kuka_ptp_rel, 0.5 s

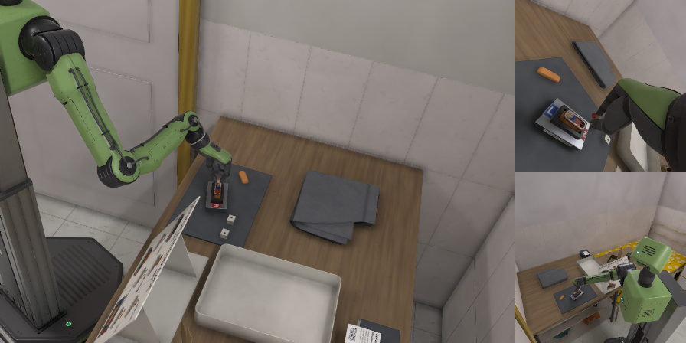R joints -10 43 106 -85 58, 387 -478 124, -16 -21 -96, 63 -77 6, 0, tips 16 35 124, 16 57 126, 7 44 68, -10 41 61. Torso joints 827. Camera -573 -1288 1312, 61 42 -67, 65 -76 11

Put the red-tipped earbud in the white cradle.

PTP_REL {A1 -0.05, A2 -0.09, A3 -0.30, A4 0.34, A5 0.00}
GRIP(0.0)
SET_torso({t1 -17.3})
